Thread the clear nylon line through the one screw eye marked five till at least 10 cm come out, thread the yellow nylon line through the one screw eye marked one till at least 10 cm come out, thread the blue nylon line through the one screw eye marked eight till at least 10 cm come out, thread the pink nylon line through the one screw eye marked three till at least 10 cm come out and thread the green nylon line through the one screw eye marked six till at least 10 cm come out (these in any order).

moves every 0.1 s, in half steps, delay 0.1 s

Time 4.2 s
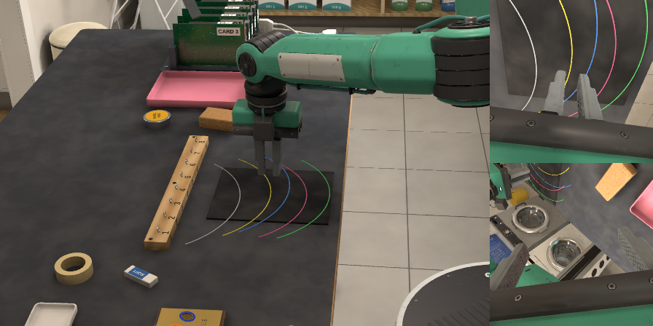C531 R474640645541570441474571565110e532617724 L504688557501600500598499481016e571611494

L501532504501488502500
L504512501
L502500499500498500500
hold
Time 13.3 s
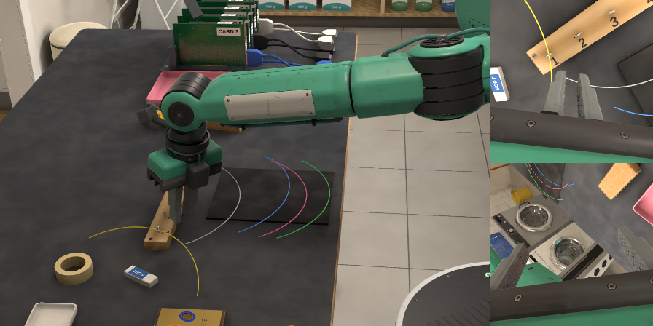C531 R475639645541569440475572565110e533617725 L468689531487599506581507558015e565620506

L542492541495534495500
L544498539497534495500
L542500539497534495500
L542502539495534495500
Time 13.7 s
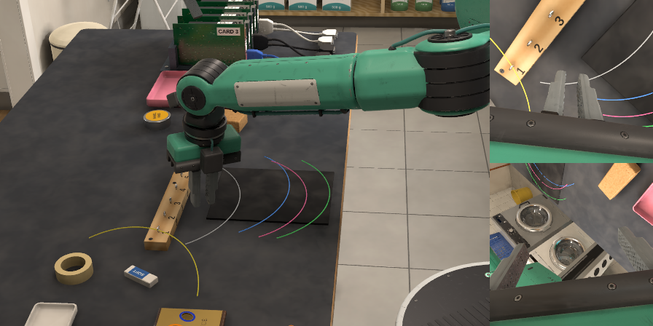C531 R475639645541568440475572565110e533617725 L477688539492599505594506535015e567617502

L542504539495534497500
L540508538495534497500
L539512536495534495500
L537516534497534495500
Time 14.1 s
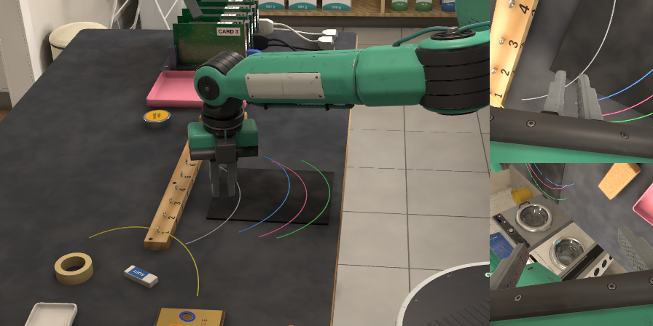C531 R475639645541568440475572565110e533617725 L485690548496600503599504509015e567616500

L532520528497532495500
L523520518497528495500
L514518511497522497500
L507510504
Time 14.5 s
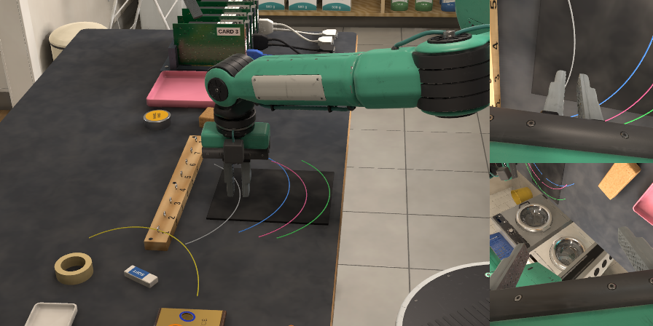C531 R475639645541569440475572565110e533617725 L490694553500600501599501486015e567618502

L504502501500504500500
hold
hold
L501510502
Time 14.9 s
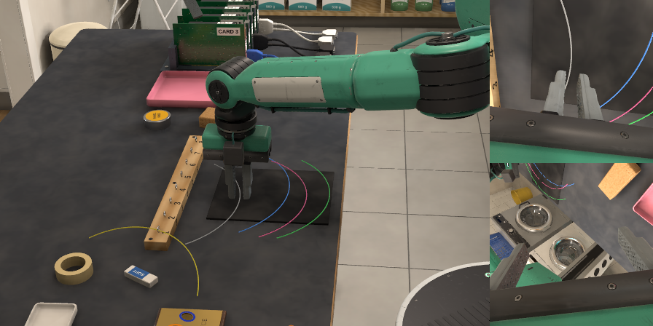C531 R475639645541569440475572565110e533617725 L491695553500600500599500483015e566619502

L501518504
L501518504
L502512500
L502506499500498500500
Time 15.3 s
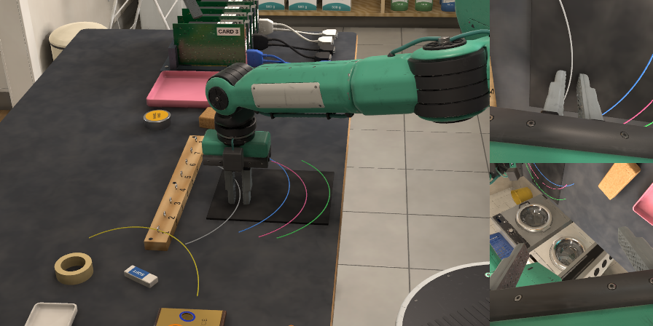C531 R475639645541569440475572565110e533617725 L490699554500600500599500483015e566621503

L502504499500498500485
L502504499500500500500
hold
hold
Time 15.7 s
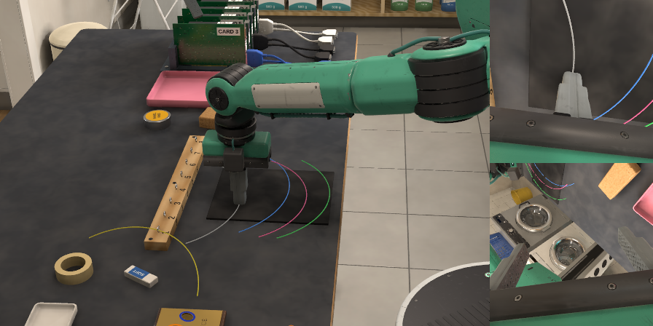C531 R475639645541569440475572565110e533617724 L491699554500600500599500484000e566621504

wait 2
L500496498506498499500
L501488496511492498500
L503476495512480501500
L508466494512470501500
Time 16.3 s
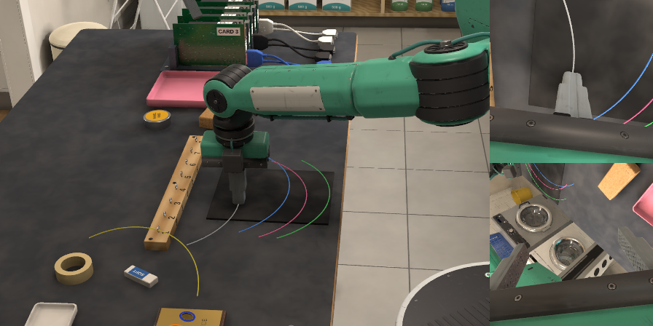C531 R475640645541568440475572565110e533617724 L490698554501600505599499488000e566621502

L513466487512464501500
L517472481510464500500e517484465
L516484475506464499500
L517494473502464500500
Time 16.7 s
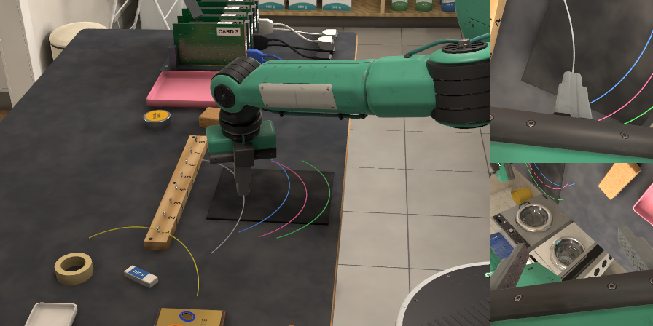C531 R475639645541569440475572565110e533617725 L493691551498599512599500514000e570618495

L511500478498468500500
L506504485494476499500
L503504495496488499500
L502500499498496500500
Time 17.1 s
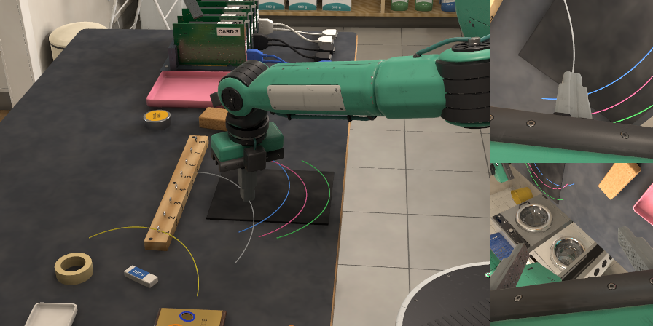C531 R475639645541569440475572565110e533616725 L494692547496599509594500535000e572616491

hold
hold
L493498504
L486500507498500500500
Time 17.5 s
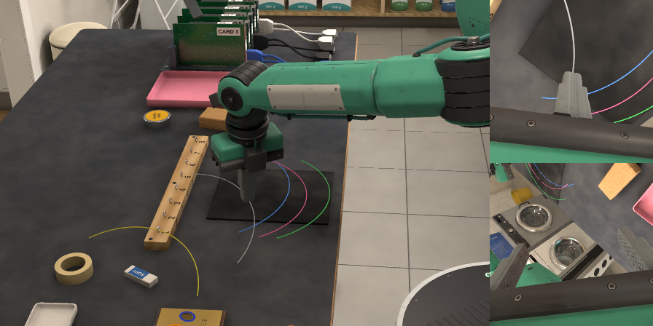C531 R475639645541569440475572565110e533616725 L494692546496600509593500536000e572616491

L486500507
L489498502
L490498500
L489498502500498500500
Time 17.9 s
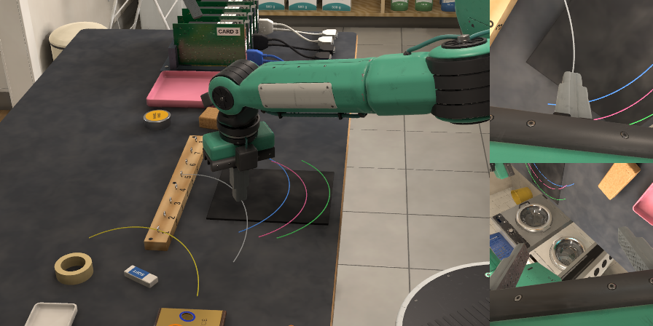C531 R475639645541569440475572565110e533616725 L490692548497600508593500536000e570617495

L489500512502492500500
L489502522502486500500
L483502529500480502500
L476502531500476502500
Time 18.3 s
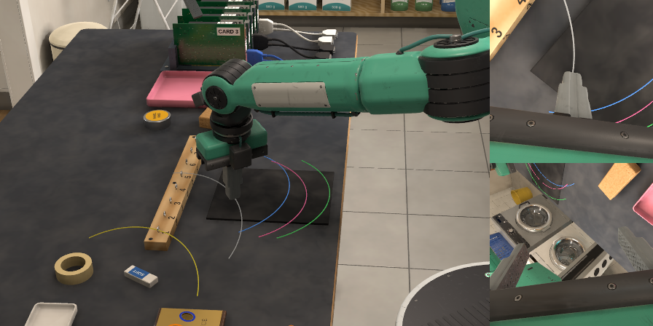C531 R475639645541569440475572565110e533616725 L487693551496600509591500542000e568618498

L471504534501474502500
L467504535501472502500
L465500537501472504500
L463498536501472504500
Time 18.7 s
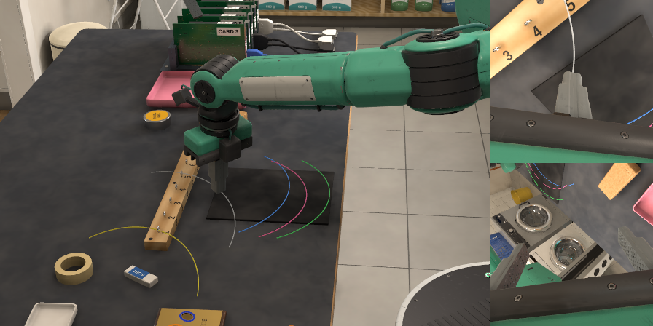C531 R475639645541569440475572565110e533616725 L480694559493599508580500560000e564620508

L463498536501472504500
L463498534501474504500
L469496528501478504500
L477496519501484502500
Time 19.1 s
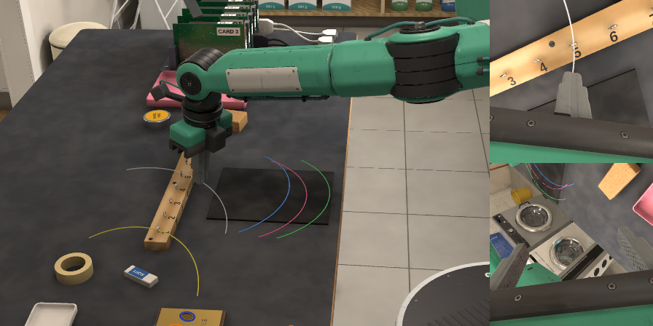C531 R475639645541569440475572565110e533616725 L471694567489599507567502575000e561622521

L490496508500492502500
hold
hold
hold
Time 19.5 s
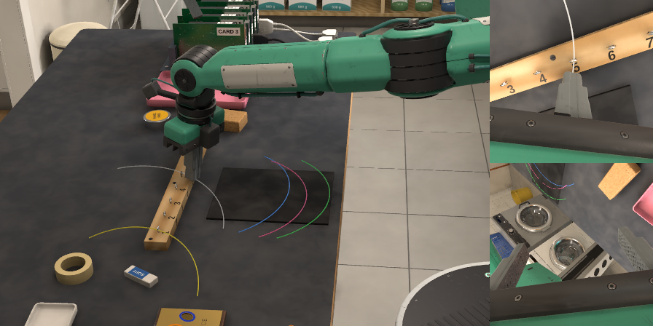C531 R475639645541569440475572565110e533616725 L469694569488599506562502578000e560623527

L504498501500500500522
hold
hold
hold
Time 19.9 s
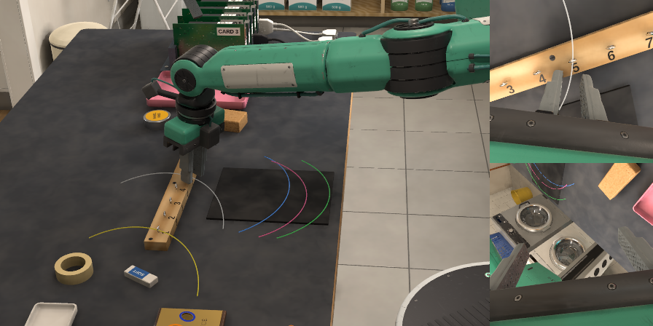C531 R475639645541569440475572565110e533616725 L469694569488599506562502578022e560623527

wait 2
L509486498500508500493
L515476495498518500500
L529472492496528499500
L543476492496534499500
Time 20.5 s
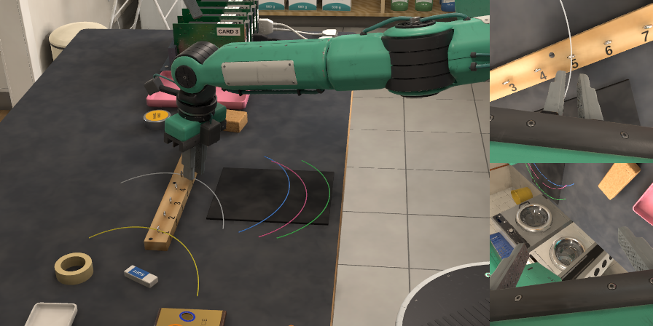C531 R475639645541568440475572565110e533616725 L470692568489599507567503574015e560621525

L554480490497536497500
L559486487497536497500
L561490488497536497500
L562494488497536497500
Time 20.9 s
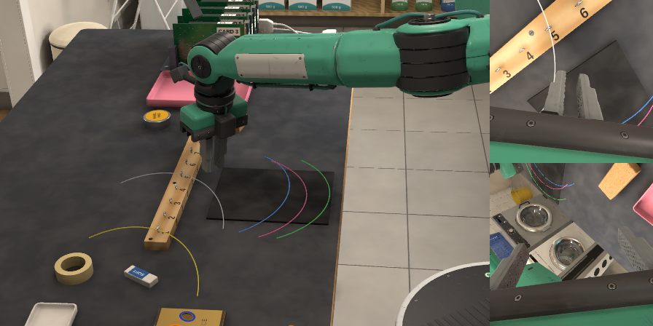C531 R475639645541568440475572565110e533616725 L480688566492599506584504554015e562616513

L562498488497536497500e516482461
L561500488497534497500e515486464
L561502488497534497500
L561506486495536497500
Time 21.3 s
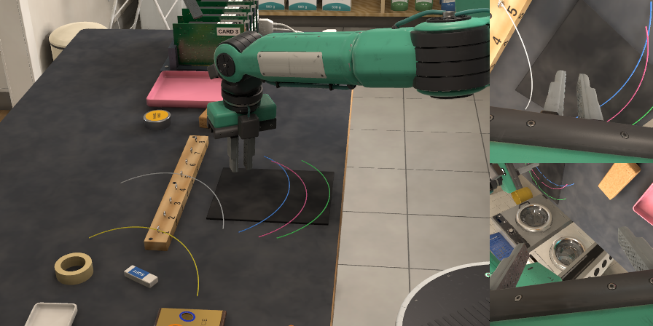C531 R475639645541568440475572565110e533617725 L493688564495600505595504530015e566612503

L561510488495536497500
L558514489497536497500
L552516488497536497500
L546520488497534497500
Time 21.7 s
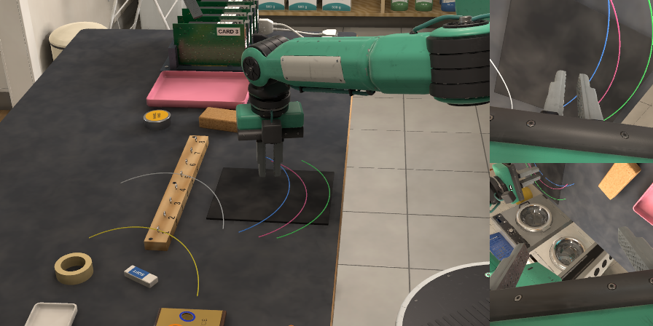C531 R475639645541568440475572565110e533617725 L506690561497600502600502503015e570611495

L532522493497528497500
L519520496497522497500
L511512498
L504502499500504500500
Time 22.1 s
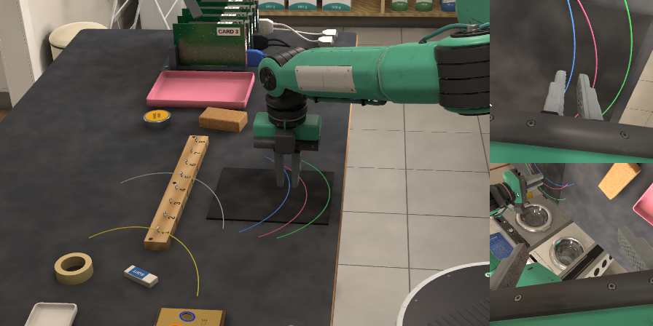C531 R475639645541569440475572565110e533617725 L512695559500600500598500481015e571612492

L502498499
hold
L502500500
L502508500
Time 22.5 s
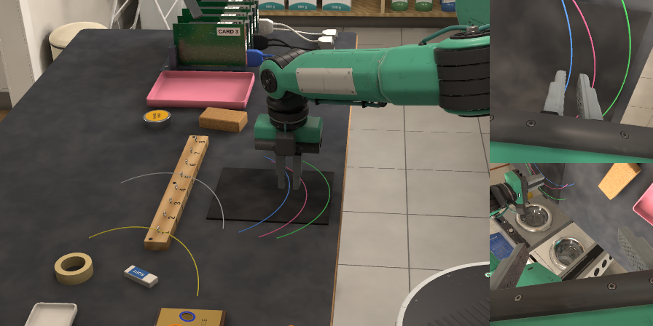C531 R475639645541569440475572565110e533617725 L513695559500600500598500479015e572613492

L500518500
L500518500
L502512500
hold
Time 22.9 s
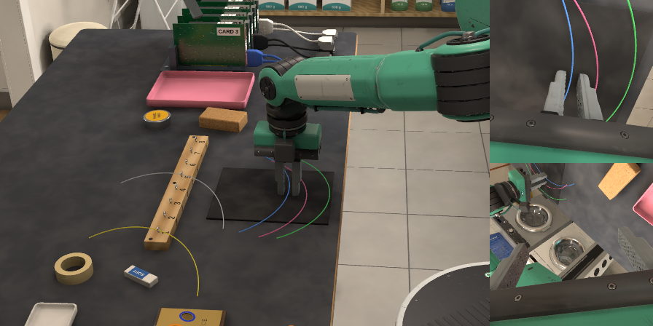C531 R475639645541569440475572565110e533617725 L512699559500600500598500479015e571615492

hold
L502502499500500500485
hold
hold
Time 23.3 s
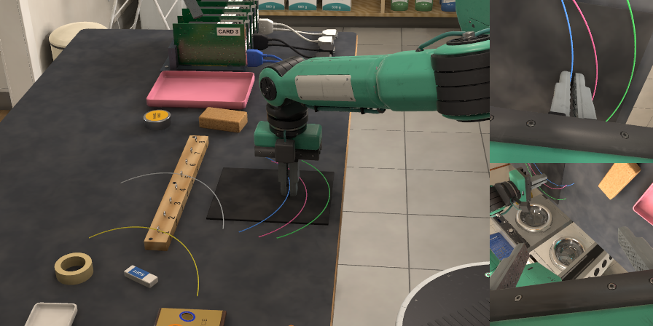C531 R475639645541569440475572565110e533617725 L513699559500600500598500479000e571615493

hold
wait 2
L501490502509498498500
L499478506517494498500
L496468516515482499500
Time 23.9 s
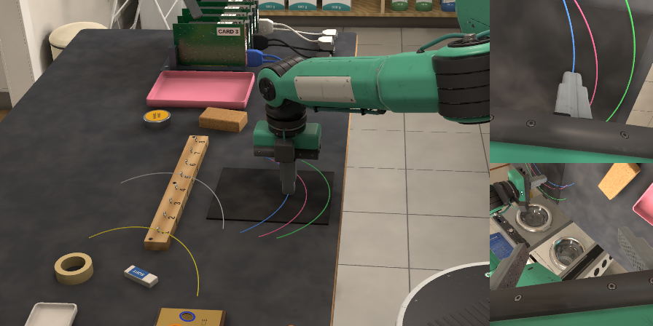C531 R475639645541568440475572565110e533617724 L512698560501600504598499480000e571615492

L493466529510472500500
L488472542508466500500
L485482548508464500500
L482488549506466499500
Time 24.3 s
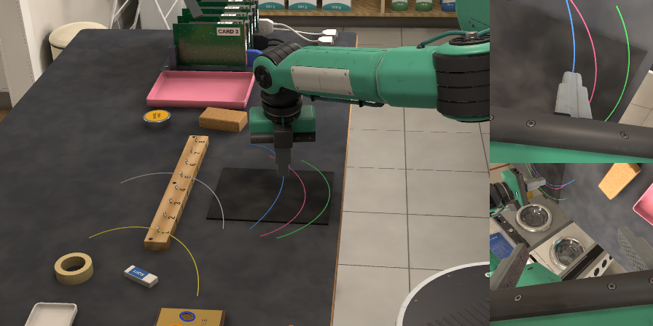C531 R475639645541569440475572565110e533617725 L510692567500599512600500501000e571615492

L480494549504466501500
L479500546500464500500e475494552
L480502540498466500500e478494550
L480502530496472499500
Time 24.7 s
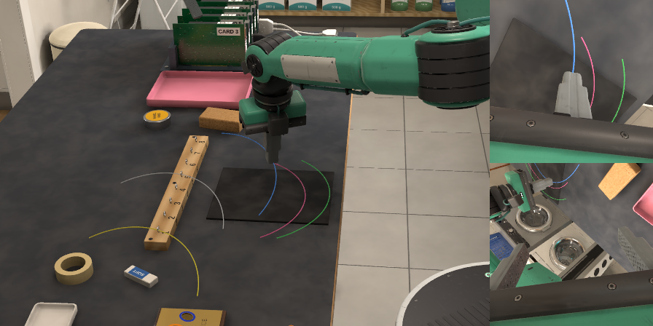C531 R475639645541569440475572565110e533617724 L505692577497599513596499528000e567614501

L483504519494478499500
L492502506496488499500
hold
hold
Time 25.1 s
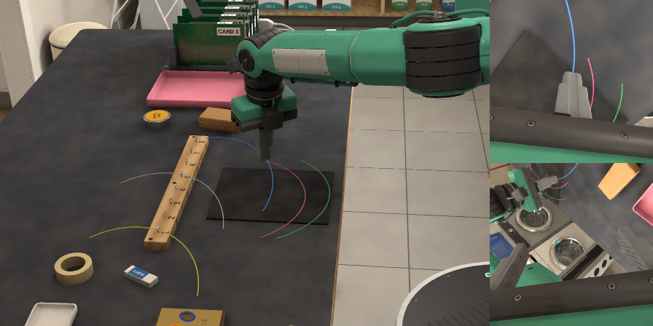C531 R475639645541568440475572565110e533617724 L502692581496600509592500540000e564614508

hold
L494498499
L488500497
L488500499
